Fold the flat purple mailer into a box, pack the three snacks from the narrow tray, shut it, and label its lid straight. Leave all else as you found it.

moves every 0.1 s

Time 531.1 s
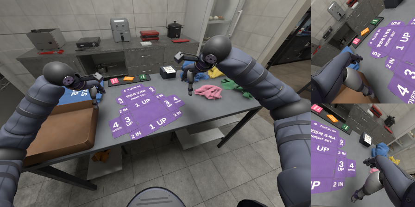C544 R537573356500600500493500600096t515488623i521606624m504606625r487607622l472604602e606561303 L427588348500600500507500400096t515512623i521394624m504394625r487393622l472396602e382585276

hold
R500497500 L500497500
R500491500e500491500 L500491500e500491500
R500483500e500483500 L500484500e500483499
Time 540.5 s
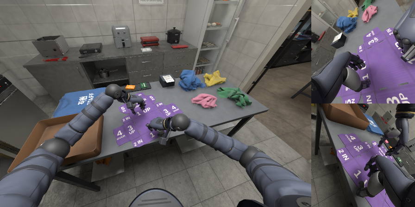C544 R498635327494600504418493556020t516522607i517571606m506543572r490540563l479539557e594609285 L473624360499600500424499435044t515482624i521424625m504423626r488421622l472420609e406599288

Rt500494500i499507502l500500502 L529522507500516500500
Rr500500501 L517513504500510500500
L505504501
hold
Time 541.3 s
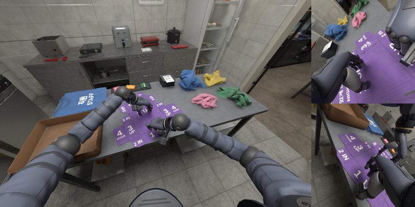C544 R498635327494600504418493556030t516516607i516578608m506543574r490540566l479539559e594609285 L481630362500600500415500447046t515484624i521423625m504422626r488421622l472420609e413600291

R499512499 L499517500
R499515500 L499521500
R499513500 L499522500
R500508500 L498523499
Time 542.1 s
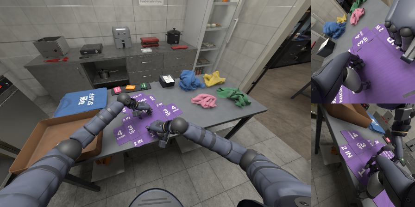C544 R498641328494600505418492556030t516516607i516578608m506543574r490540566l479539559e594611284 L481640364501600502415501447046t515484623i521423625m504423625r488421622l472420609e413604290

Lt501501502
hold
Li501499501
R499501504 Li501500501
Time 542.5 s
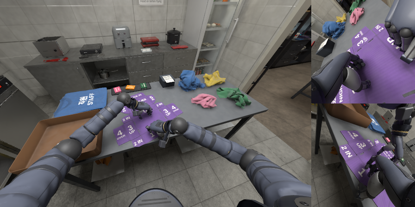C544 R498641328494600505418492556030t516516607i516578608m506543574r490540566l479539559e594611284 L481640364500600501415500447046t515483624i521422625m504422625r488421622l472420609e413603290

R499502505 Lt501503501
R499502505
hold
hold
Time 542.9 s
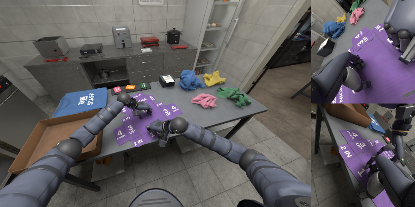C544 R498642328494600505418492556030t516516607i516578608m506543574r490540566l479539559e593611284 L481640364500600501415501447046t515483624i521423626m504422625r488421622l472420609e413603290

Lt501504501
R500504503
R499508503
R499510503
R499509503 Lt501505501
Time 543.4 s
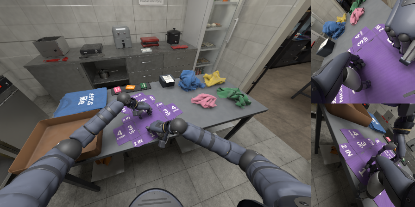C544 R498644329494600505418492556030t516516607i516578608m506543574r490540566l479539559e593612284 L481640364500600501415501447046t515483624i521423626m504422625r488421622l472420609e413603290

R498506506 Li500499500
R496503508
R495503510
R494503511 Lt501506501
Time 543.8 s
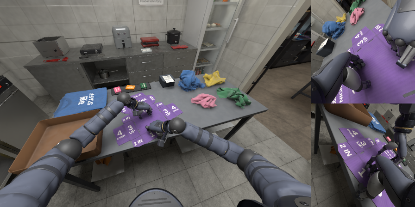C544 R497645330494600504418493556031t517515607i516578608m506543574r490540566l479539559e592612285 L481640364500600501415500447046t515483624i521422625m504422625r488421622l472420609e413603290

R495502509
R496502507
R497499507t497504499
R496496507t496505498
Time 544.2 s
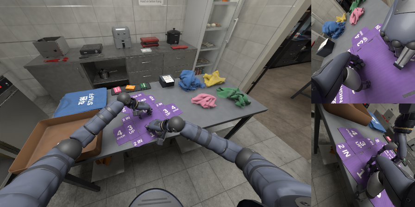C544 R496644331495600504418493557033t519512608i516578608m506543574r490540566l479539559e591612286 L481640364500600501415500447046t514483625i520423625m504422625r488421622l472420609e413603290

R496493508t495506498 Lt502507500i502498500
R495490508t495507497 L496523498
R494488510t494508496 Li502498501
R494486512t494509495
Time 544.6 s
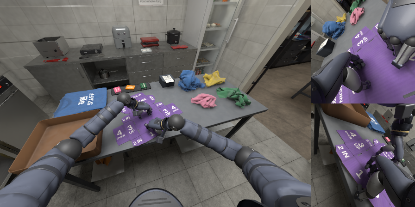C544 R495641332494600504418493557033t519512609i516578608m506543574r490540566l479539559e590611287 L480640364500600501415501447046t514484624i521423625m504422625r488421622l472420609e413603290

R493485514t493509495 Lt503506501
R493487513t496505497
R494490511t502497501
R496490510t503495502 Lt504506502
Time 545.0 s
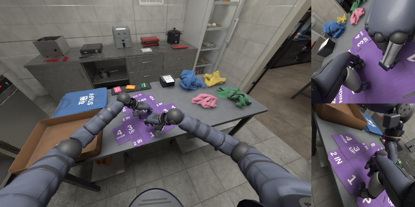C544 R493635336494600505418492556025t513520605i516578608m506543574r490540566l479539559e587609291 L481640364501600502415501447047t514485624i522423625m504422625r488421622l472420609e413603290

R506491501 Lt504505502i500497501
R518494491
R524502488 Lt505506501
R522509490 Li500497500
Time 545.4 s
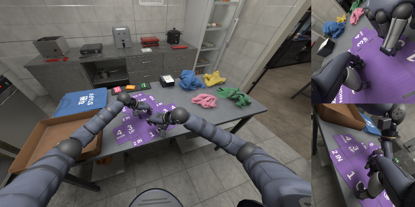C544 R499632333494600505418492556029t515516607i516578608m506543574r490540566l479539559e594607289 L481640364500600501415501447046t514484625i521423626m504422625r488421622l472420609e413603290

R512508495
R503504500 Lt506506501
hold
hold
